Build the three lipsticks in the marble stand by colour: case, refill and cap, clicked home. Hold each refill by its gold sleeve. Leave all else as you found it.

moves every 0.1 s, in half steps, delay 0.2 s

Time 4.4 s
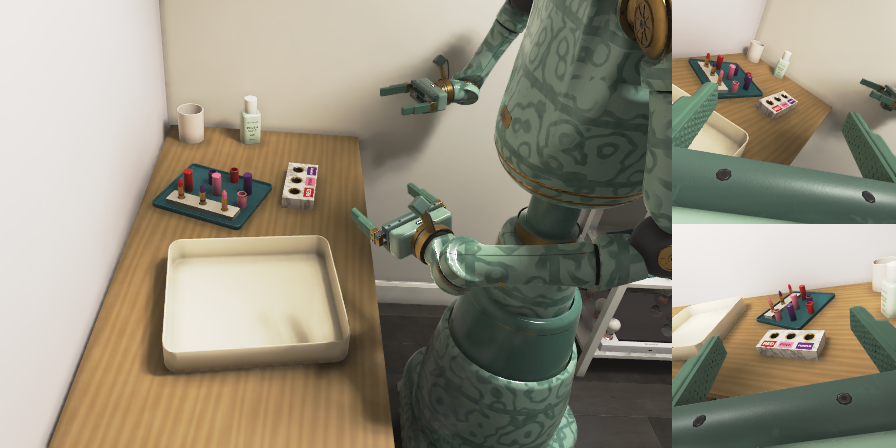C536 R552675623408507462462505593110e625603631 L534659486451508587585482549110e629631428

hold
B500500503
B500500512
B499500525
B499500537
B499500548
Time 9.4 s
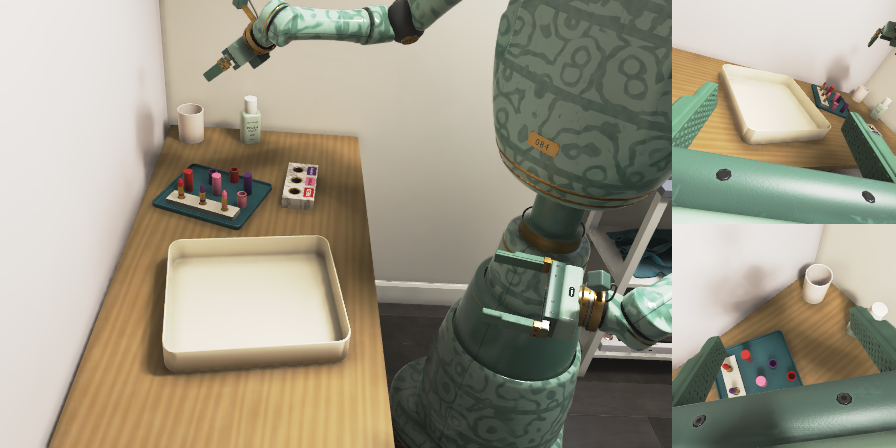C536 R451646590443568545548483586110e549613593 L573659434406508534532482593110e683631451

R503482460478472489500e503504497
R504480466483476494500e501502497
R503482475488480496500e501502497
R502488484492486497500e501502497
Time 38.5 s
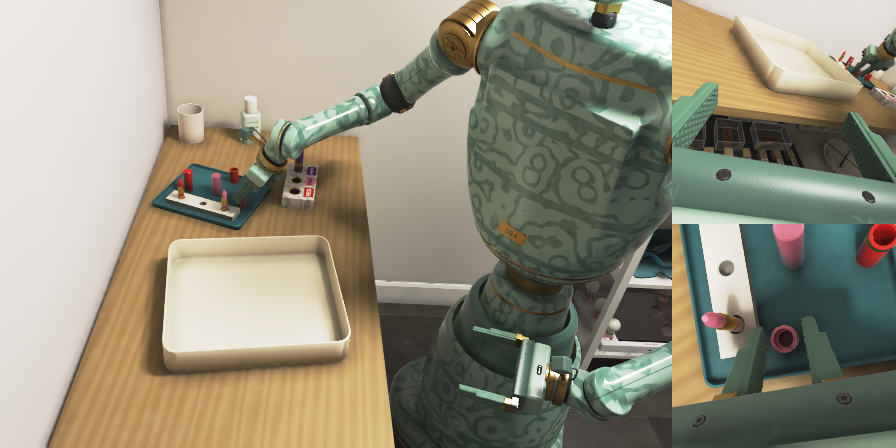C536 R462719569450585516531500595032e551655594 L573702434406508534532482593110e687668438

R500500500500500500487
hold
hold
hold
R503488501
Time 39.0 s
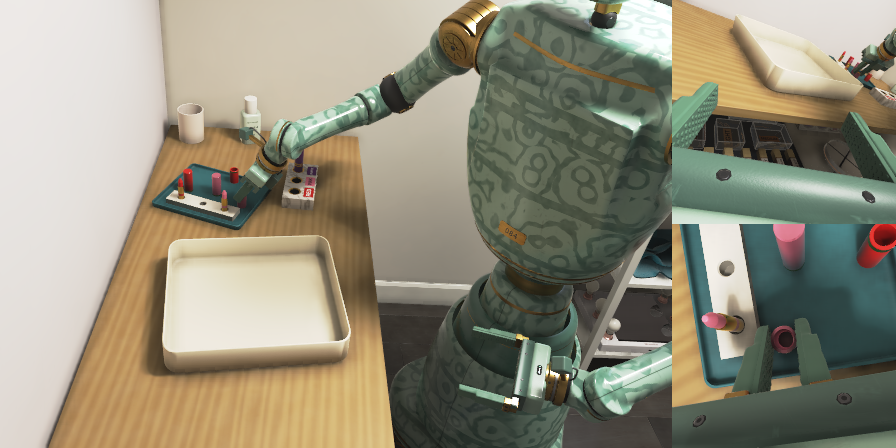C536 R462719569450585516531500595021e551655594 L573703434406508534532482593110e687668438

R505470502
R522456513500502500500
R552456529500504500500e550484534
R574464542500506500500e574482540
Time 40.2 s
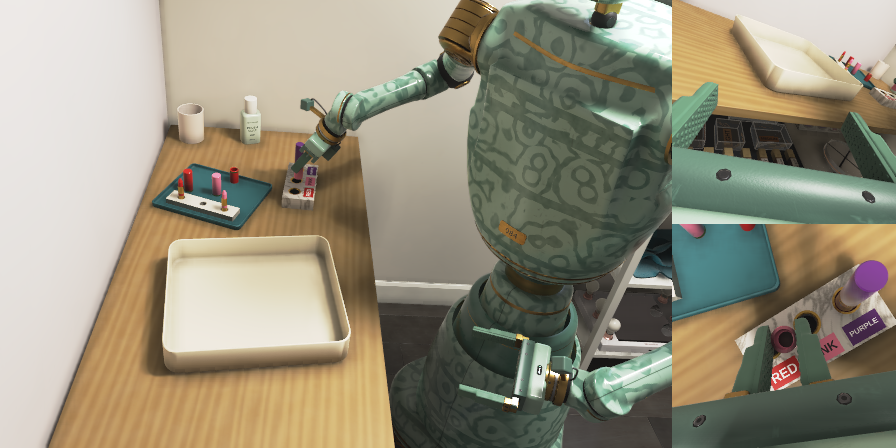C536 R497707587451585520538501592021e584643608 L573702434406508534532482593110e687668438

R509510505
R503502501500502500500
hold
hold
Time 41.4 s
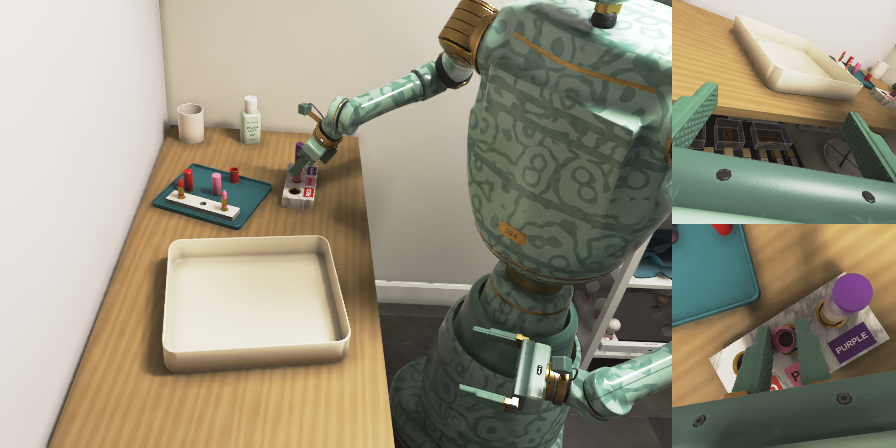C536 R493713592451585521540500592021e584644608 L573702434406508534532482593110e687668438

R499514498e499506496
Re499502498
hold
hold
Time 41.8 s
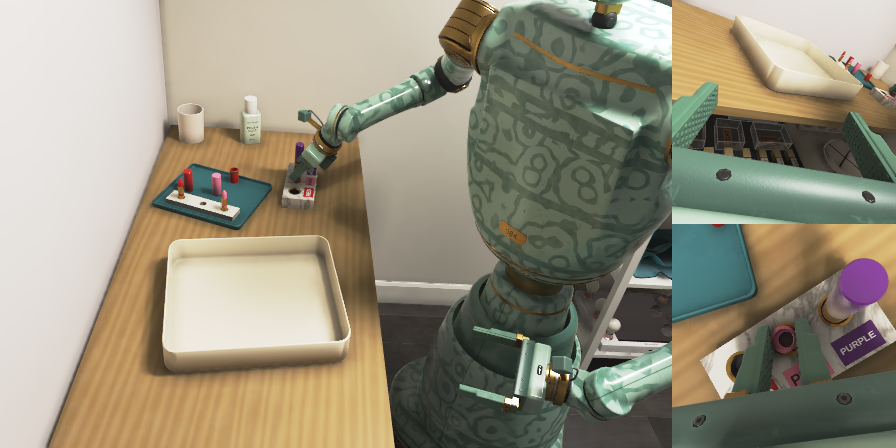C536 R494717592451584521540500592021e583646607 L573703434406508534532482593110e687668438

hold
R501502502499500498512
hold
hold
hold
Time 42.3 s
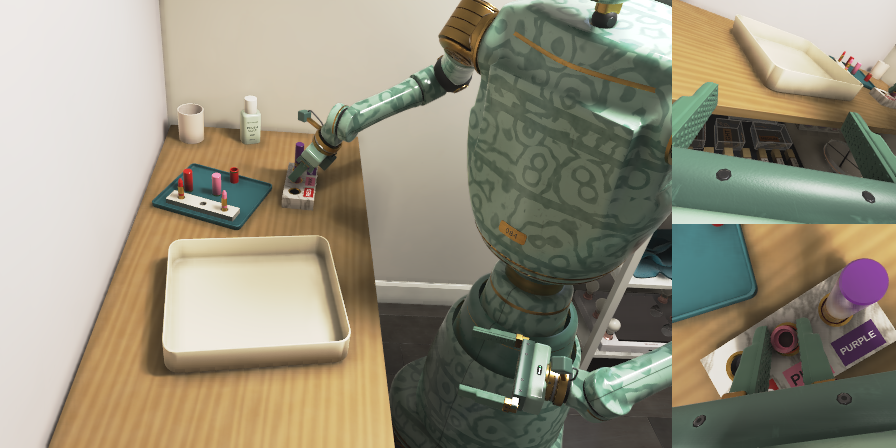C536 R494717592451585521540500592033e583645607 L573703434406508534532482593110e687668438

hold
hold
R499480498
R496460495
R474454478500496500500
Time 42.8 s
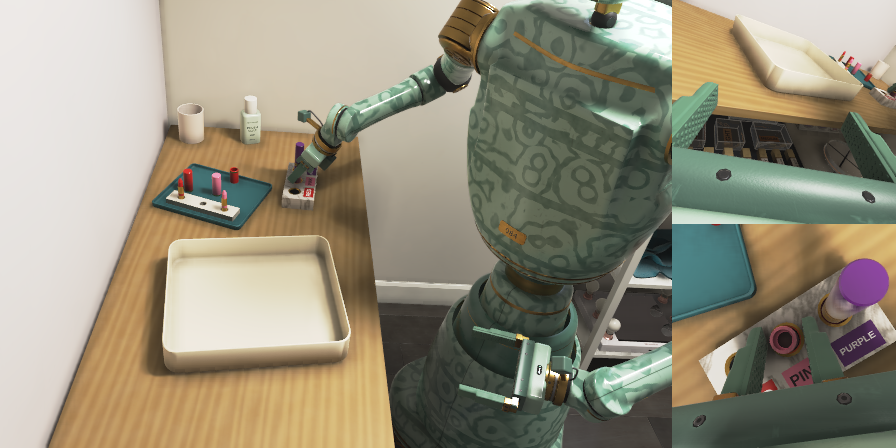C536 R494717592452585521540500592033e583645607 L573703434406508534532482593110e687668438

R449458458500494500500e451508500
R432470443500492500500e431520489
R426482439500492500497e420522482
R426486437500492500500e416520477
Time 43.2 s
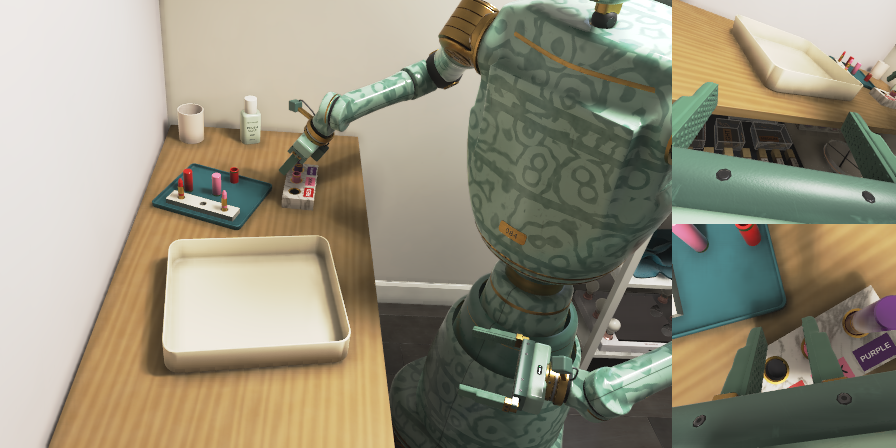C536 R486708586451585519537500593033e578644608 L573703434406508534532482593110e687668438

R425488435498492501500
R425490435498492501500
R426490437500492500500
R432492441500492500500e428512460
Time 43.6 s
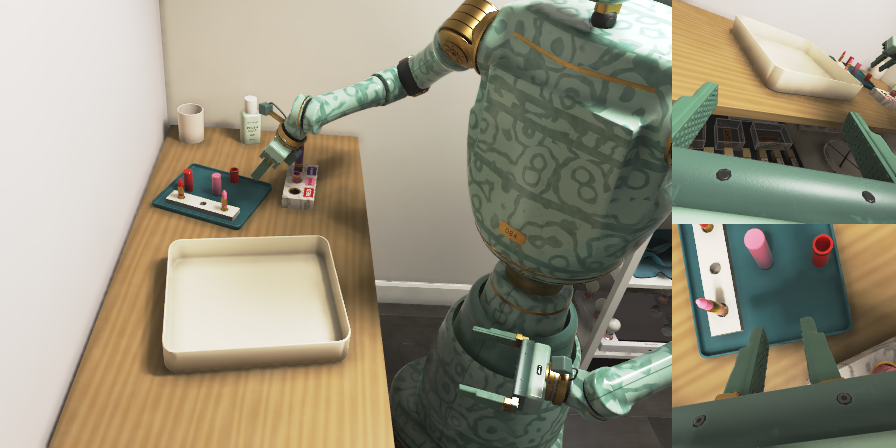C536 R470705572450585517531500595030e560649604 L573702434406508534532482593110e687668438

R438498447498492501500e443514458
R459508460498494501500
R476514477
R492512490
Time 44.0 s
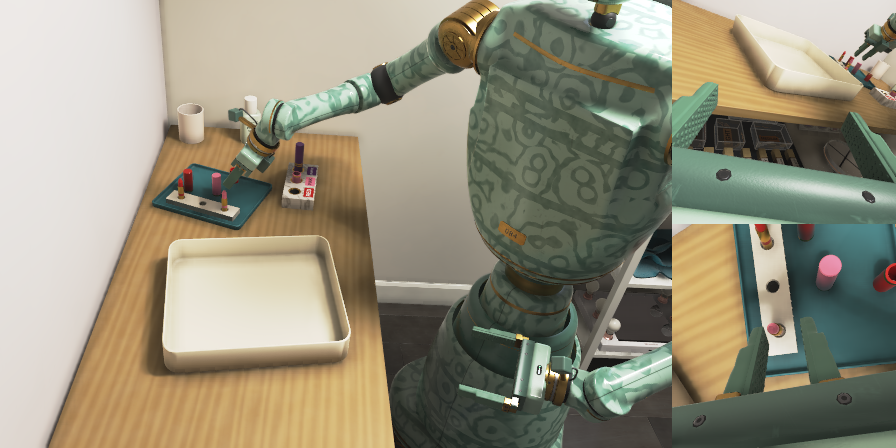C536 R456705561449585514526500597030e544651595 L573703434406508534532482593110e687668438

hold
hold
hold
R501514502
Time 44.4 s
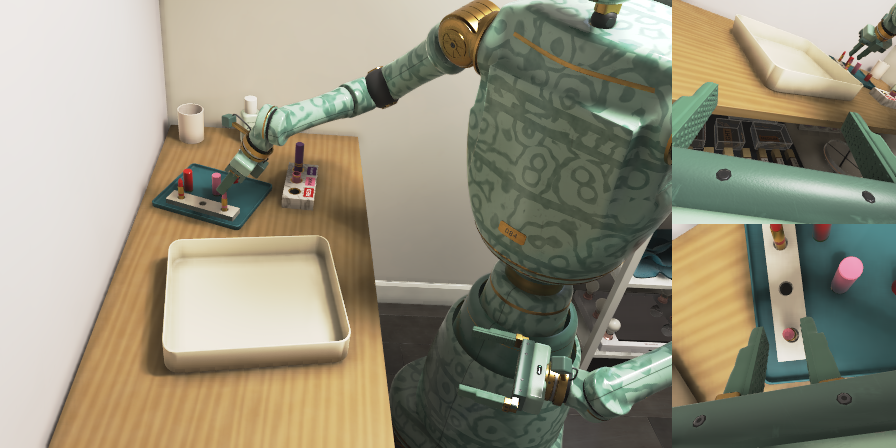C536 R454707559449585513525500597030e541652592 L573703434406508534532482593110e687668438

R501530502
R501540502
R500542500500498500500
R502536499
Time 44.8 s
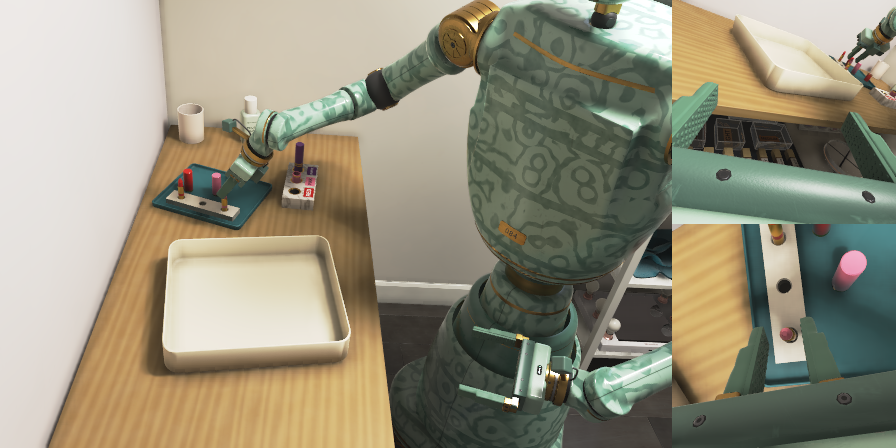C536 R454711559449585513525500597030e542653592 L573703434406508534532482593110e687668438

R502528499
R502516499
hold
R501500502
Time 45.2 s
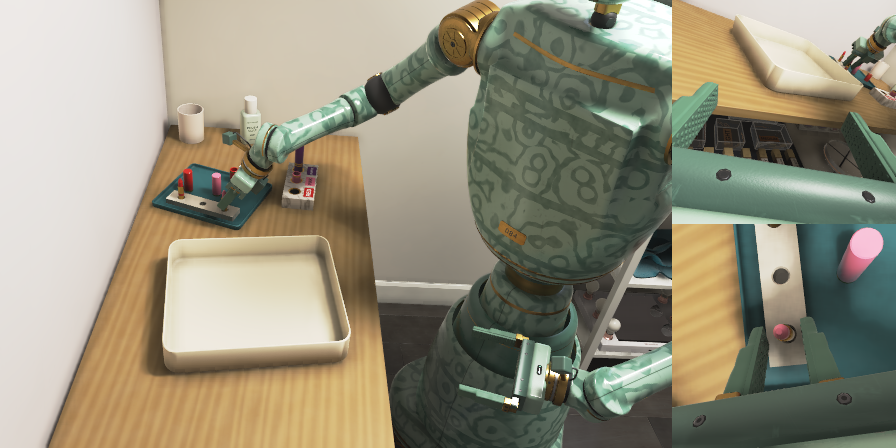C536 R454718559449585513525500597030e542655590 L573702434406508534532482593110e687668438

hold
R500498500500500500480
R500498500
hold
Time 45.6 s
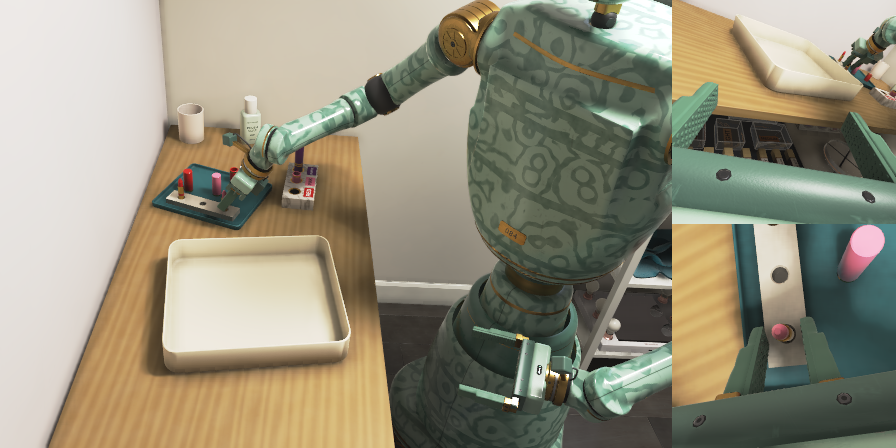C536 R454719559449585513525500597030e542655589 L573703434406508534532482593110e687668438

R500500500500500500496
R500496500
R500476500
R506456504500502500500e506490515
R529446519500504500500e524484534
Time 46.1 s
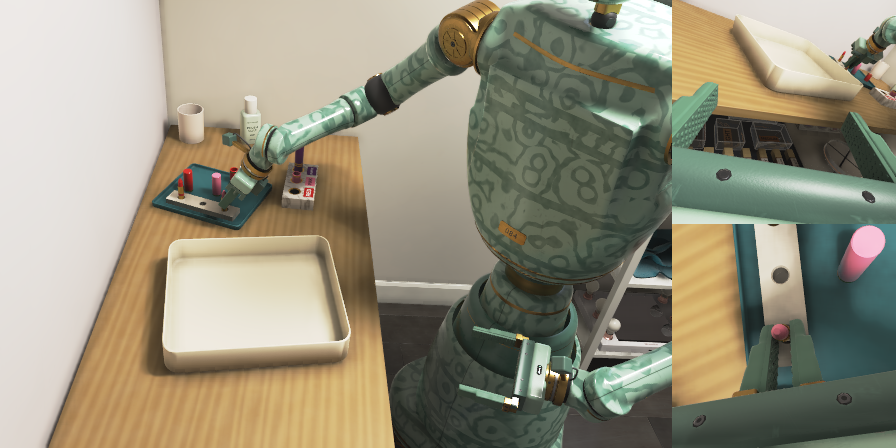C536 R454718559449585513525500597012e542655589 L573703434406508534532482593110e687668438

R555446536500506500500e546478551
R576458550500508500500e565476556
R585474557502508499500e578478551
R588484560502508499500e589478545
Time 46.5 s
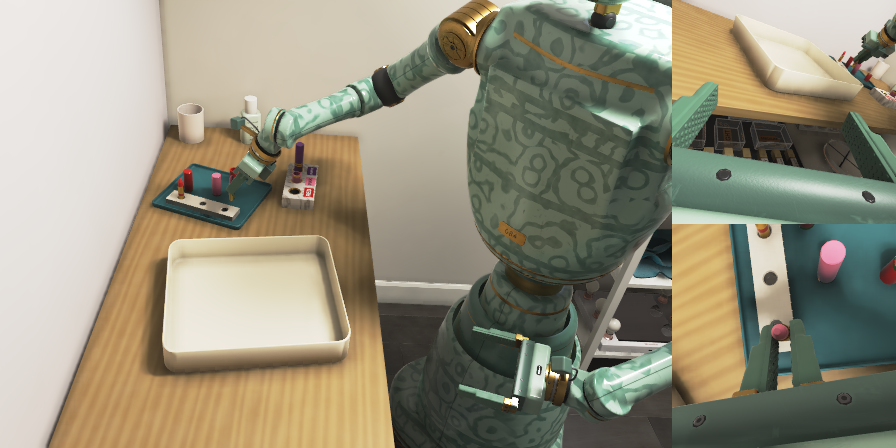C536 R460708563449585514527501596012e547651596 L573703434406508534532482593110e687668438

R591488561500508500500e595478538
R593488560500510500500
R590488559502510499500
R587488556502508499500
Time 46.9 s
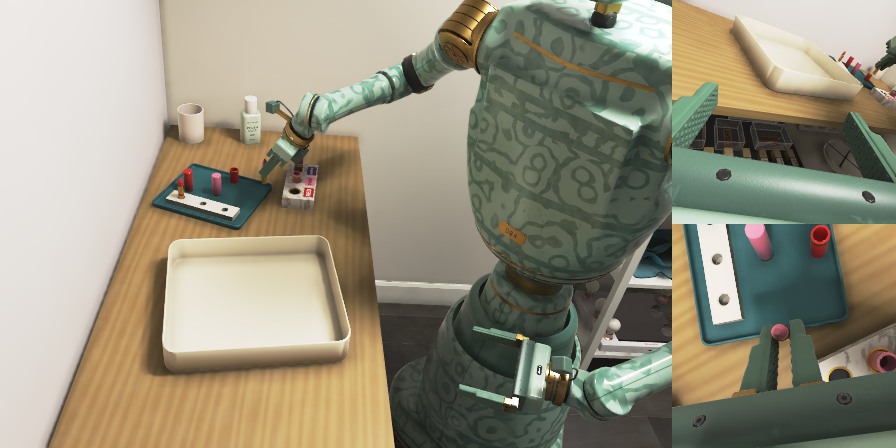C536 R478704574450585516532501595012e565647606 L573703434406508534532482593110e687668438

R581494552500508500500
R558506537500506500500e566482500
R532516522
R513514510502502499500
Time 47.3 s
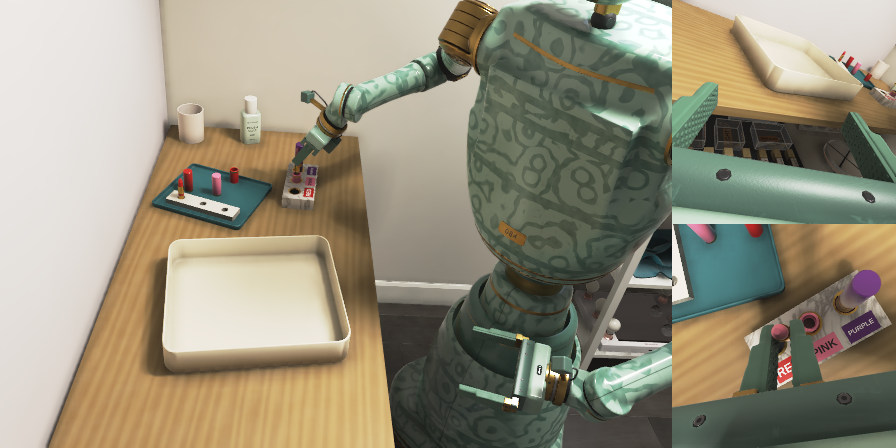C536 R497701586451585520538500593012e585639611 L573702434406508534532482593110e687668438

hold
hold
hold
R485502506
